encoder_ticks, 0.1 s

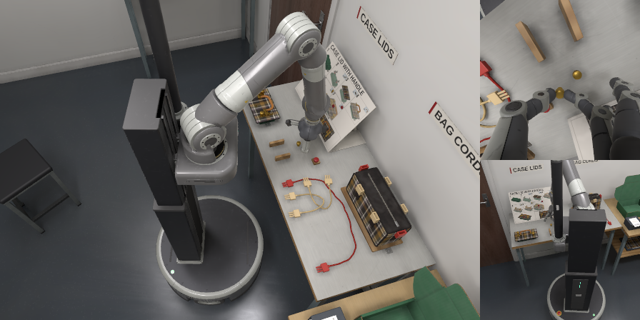R joints -26 47 4 117 -15 19 -42, 462 222 878, 1 0 -100, 25 97 0, 13, tips 0 -20 176, 30 99 175, 0 17 178, -30 98 175. Torso joints 900. Base. Camera 189 -691 2164, -1 54 -84, 100 1 -1
1753,2583,2088,3377,1881,2261,1567,13,0,-20,176,30,99,175,0,17,178,-30,98,175,900,0,0,2048

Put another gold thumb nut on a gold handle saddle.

1755,2579,2090,3376,1879,2268,1564,0,0,-10,173,30,95,177,0,2,173,-30,95,176,900,0,0,2048
